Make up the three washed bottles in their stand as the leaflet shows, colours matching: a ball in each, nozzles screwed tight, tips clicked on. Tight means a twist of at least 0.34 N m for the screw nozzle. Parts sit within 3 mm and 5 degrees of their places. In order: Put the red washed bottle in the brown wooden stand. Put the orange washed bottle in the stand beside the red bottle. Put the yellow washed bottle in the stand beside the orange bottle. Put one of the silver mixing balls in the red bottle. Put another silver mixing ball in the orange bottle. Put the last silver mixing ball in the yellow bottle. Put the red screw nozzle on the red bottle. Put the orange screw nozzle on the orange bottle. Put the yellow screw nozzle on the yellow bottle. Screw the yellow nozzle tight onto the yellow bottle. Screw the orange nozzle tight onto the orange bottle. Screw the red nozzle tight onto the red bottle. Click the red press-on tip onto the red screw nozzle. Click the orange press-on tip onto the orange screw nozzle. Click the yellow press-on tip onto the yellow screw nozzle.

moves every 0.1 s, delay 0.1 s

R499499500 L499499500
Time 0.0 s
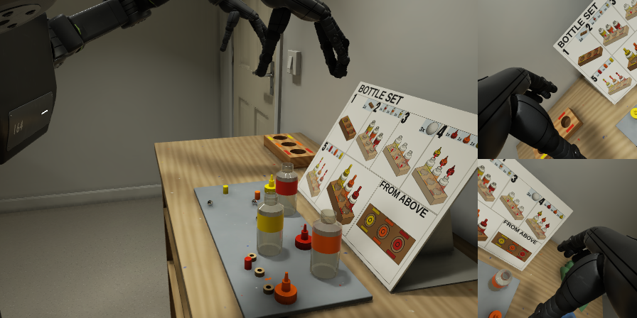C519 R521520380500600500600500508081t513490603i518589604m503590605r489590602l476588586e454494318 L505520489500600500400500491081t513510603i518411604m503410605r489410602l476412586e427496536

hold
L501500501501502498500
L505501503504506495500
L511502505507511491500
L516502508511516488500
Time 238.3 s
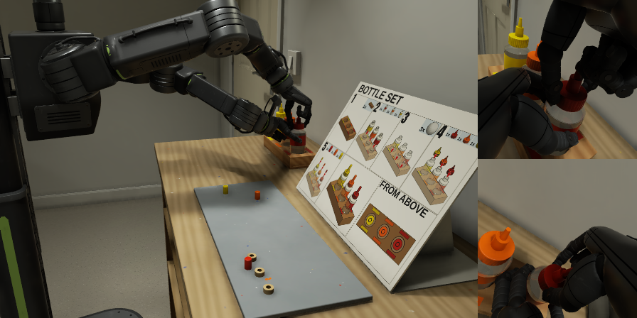C519 R544576527500600501600500505015t510520604i514557605m506538554r491536547l482535543e492508459 L544585527582557498498500400038t513485604i521436605m506434605r492464547l482465542e448541544

hold
R499499501499513500500
R500499501500523500500
R499499502500522500500
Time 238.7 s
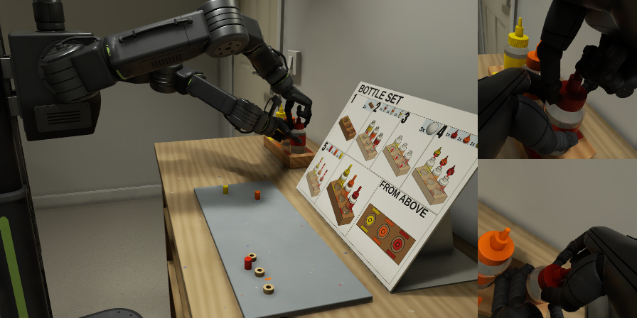C519 R545576527500600501600500495015t510520604i514557605m506538553r491536547l482535543e491509461 L544586527582557498497500400037t512485604i521436605m506434606r492464547l482465542e448541544

Rt515541478 Li496523493
R499499501
hold
hold
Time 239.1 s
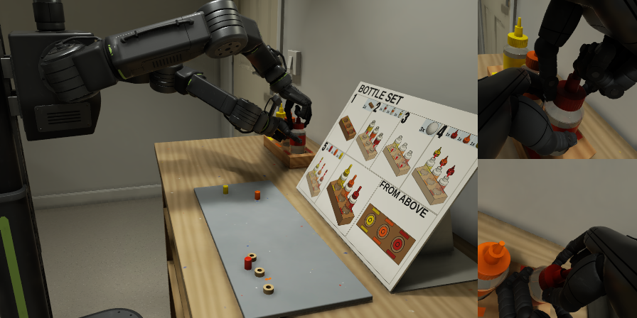C519 R544576528500600501599500485015t512520604i514557605m505538553r491536547l482535543e491509464 L544585527582557498497500400037t512485604i520436605m506434606r492464547l482465542e448541544

hold
hold
R499499500499506500500
R499499499499510500500
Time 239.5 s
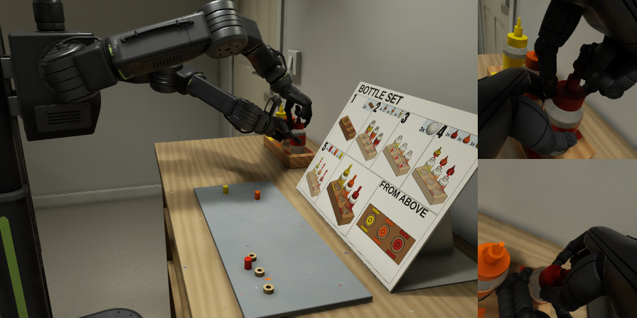C519 R545576528500600501599500483015t512520604i514557605m505538553r491536547l482535543e491509464 L544585527582557498497500400037t512485604i520436605m506434606r492464547l482465542e448541544

R499499500499510500500
Rt514541478i506465481
hold
hold
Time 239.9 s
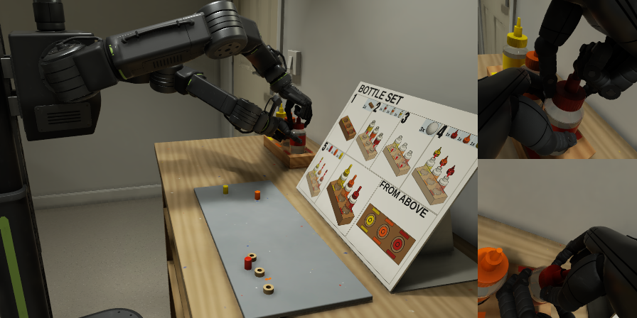C519 R545576528500600501597500476015t512520604i515557605m505538553r491536547l482535543e491509466 L544585527582557497497500400037t512485604i520436605m506434606r492464547l482465542e448541544

Lt506461484
hold
hold
hold
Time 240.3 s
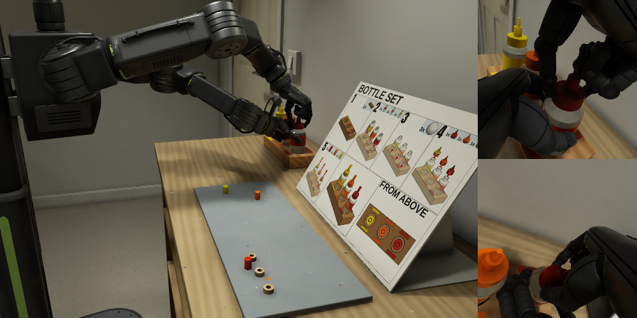C519 R545576528500600501597500476015t512520604i514557605m505538553r491536547l482535543e491509466 L544585527582557497497500400037t512485604i520436605m506434606r492464547l482465542e448541544

hold
hold
hold
hold
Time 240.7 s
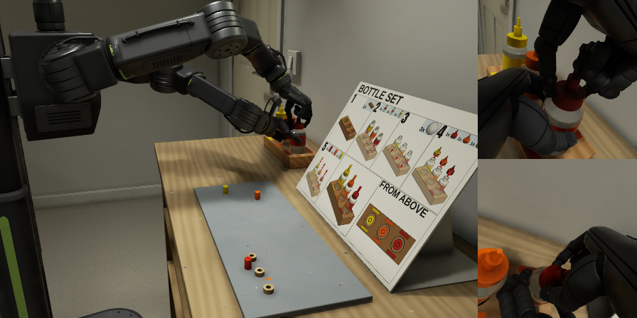C519 R545576528500600501597500476015t512520604i514557605m505538553r491536547l482535543e491509466 L544585527582557497497500400037t512485604i520436605m506434606r492464547l482465542e448541544

hold
hold
hold
hold
